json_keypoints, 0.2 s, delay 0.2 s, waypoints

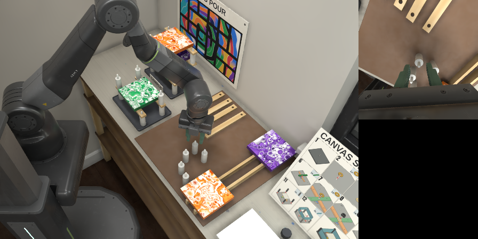R 114 -517 891, 1 1 -100, -25 -97 -1, 36. Base. Camera -627 -461 1919, 63 0 -78, 0 -100 0
{"arm": {"points": [113.5, -518.0, 1011.3, 121.2, -490.4, 891.5, 107.3, -544.1, 891.1]}, "base": [0.0, 0.0, 0.000]}

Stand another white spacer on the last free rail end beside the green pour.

{"arm": {"points": [113.9, -517.3, 993.3, 121.1, -490.4, 873.3, 107.3, -544.1, 873.2]}, "base": [-0.5, 0.3, 0.000]}
